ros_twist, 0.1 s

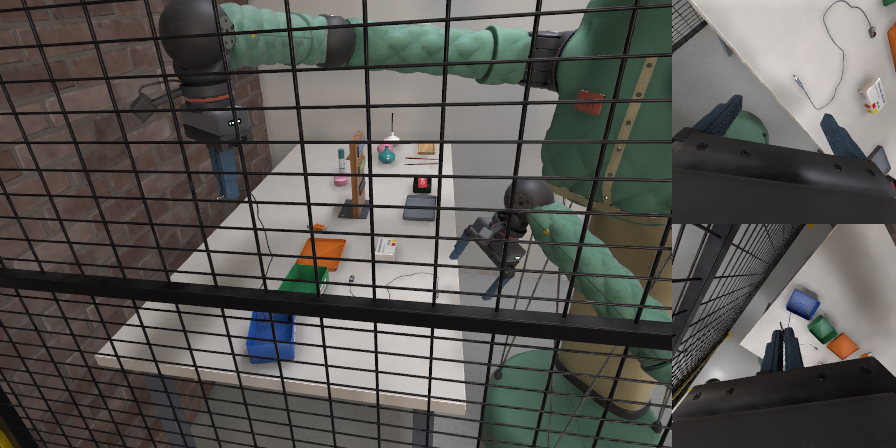R 941 -46 390, 0 -1 -100, 27 -96 1, 5. L 465 -27 74, 30 -31 -90, -5 -95 31, 110. Camera 1039 545 621, -36 -81 -47, -89 44 -7

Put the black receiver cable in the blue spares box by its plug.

right_twist: {linear: {x: -0.053, y: -0.261, z: -0.109}, angular: {x: 0.09, y: 0.05, z: -1.62}}
right_gripper: {position: 0.000}
left_twist: {linear: {x: -0.002, y: -0.005, z: 0.001}, angular: {x: 0.00, y: 0.00, z: 0.00}}
left_gripper: {position: 0.110}
